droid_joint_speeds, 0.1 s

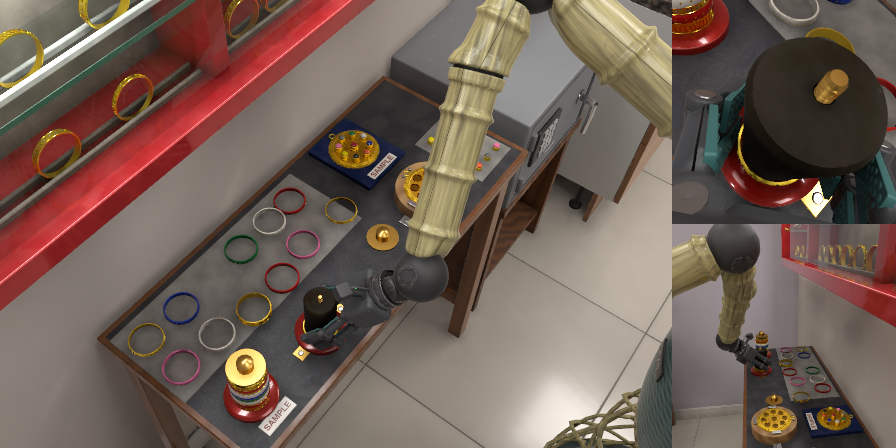R joints 117 20 40 122 29 49 118, 725 10 38, 69 21 -69, 31 -95 1, 65. Torso joints 595. Base. Camera 479 608 1193, 20 -56 -80, -94 -34 0

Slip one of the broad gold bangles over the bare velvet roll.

[0.00, 0.00, 0.00, 0.00, 0.00, 0.00, 0.00, 0.28, 0.000, 0.000, 0.000, 0.00]
